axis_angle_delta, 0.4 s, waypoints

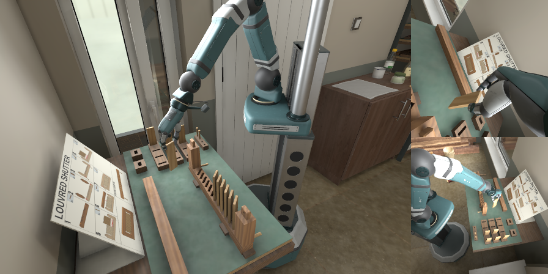R 419 387 204, 15 -9 -98, 50 87 0, 19, tips 15 23 124, 15 69 125, 7 45 63. Base. Camera 146 1014 649, 18 -83 -53, -98 -18 -5

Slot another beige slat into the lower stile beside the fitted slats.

position: -14.1 7.3 0.0; rotation: 0.02 0.02 1.00 17.1; gripper: 0.4; thumb: 0.1 1.0 -0.2; index: 0.1 -0.9 -0.2; middle: 0.0 0.0 0.0
base: 0.0 0.0 0.0
